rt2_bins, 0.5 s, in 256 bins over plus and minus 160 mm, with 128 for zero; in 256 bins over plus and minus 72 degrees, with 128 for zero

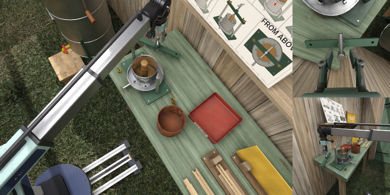R 1008 339 119, 0 0 -100, -51 86 0, 44. Base. Camera 617 -218 1003, 17 32 -93, 86 -52 -2

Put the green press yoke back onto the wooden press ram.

0 127 128 124 128 128 128 231 128 128 128
